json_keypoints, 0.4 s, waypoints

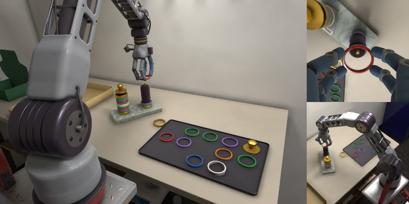R 865 156 187, 0 0 -100, 99 11 0, 43, tips 19 -29 147, 18 30 147, -18 29 146, -18 -29 146. Base. Camera 60 -411 524, 75 49 -44, 52 -85 -7
{"arm": {"points": [865.4, 157.0, 307.4, 833.9, 152.9, 187.5, 896.2, 160.0, 187.3], "thumb": [18.6, -28.8, 146.6], "index": [18.4, 29.9, 146.5], "middle": [-18.4, 29.1, 146.0], "ring": [-18.4, -28.7, 146.4]}, "base": [0.0, 0.0, 0.000]}

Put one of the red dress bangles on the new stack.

{"arm": {"points": [864.1, 157.9, 245.7, 840.1, 154.7, 125.8, 887.5, 160.1, 125.6], "thumb": [18.4, -25.1, 145.9], "index": [18.4, 26.2, 145.8], "middle": [-18.4, 24.8, 145.6], "ring": [-18.4, -26.8, 145.7]}, "base": [0.0, -0.1, 0.000]}
